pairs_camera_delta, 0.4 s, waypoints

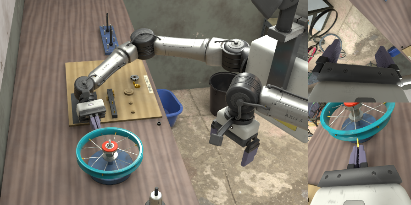R -202 93 1405, 34 83 -44, -92 20 -34, 2. L 198 116 1018, -5 80 60, -64 -48 60, 94. Base. Camera 1830, 5 -80 -60

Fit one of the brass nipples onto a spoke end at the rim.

R: position x=+4 y=+3 z=-2 rotation rx=-0.5 ry=-0.1 rz=+0.1 grip=-2 | base forward=+0 left=+0 turn_left=+0.0
